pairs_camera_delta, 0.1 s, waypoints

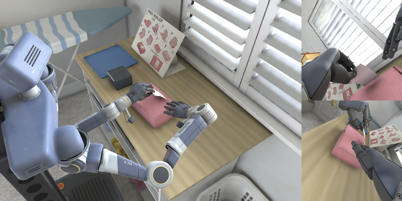R 132 105 1170, -7 60 80, -54 -70 47, 28, tips 56 104 74, 26 140 101, 4 154 102, -18 145 97, -40 122 85. L 4 -45 1229, 64 -9 76, -44 77 46, 0, tips 15 -41 124, 21 -52 125, 4 -51 125, -12 -48 121, -28 -49 109. Base. Camera 1773, -1 -69 -72

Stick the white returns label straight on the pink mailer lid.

R: position x=+0 y=-1 z=+0 rotation rx=+0.0 ry=+0.3 rz=+0.3 grip=+1 thumb thumb_x=+0 thumb_y=+0 thumb_z=+0 index index_x=+0 index_y=+3 index_z=-4 middle middle_x=+0 middle_y=+0 middle_z=+0 ring ring_x=+0 ring_y=+0 ring_z=+1 little little_x=+0 little_y=+0 little_z=+0 | L: position x=-7 y=+20 z=+12 rotation rx=-0.1 ry=+0.0 rz=+0.0 thumb thumb_x=+1 thumb_y=-9 thumb_z=-3 index index_x=-1 index_y=+6 index_z=-2 middle middle_x=+0 middle_y=+3 middle_z=-1 ring ring_x=-1 ring_y=+0 ring_z=+0 little little_x=+0 little_y=-1 little_z=+0 | base forward=+0 left=+0 turn_left=+0.0
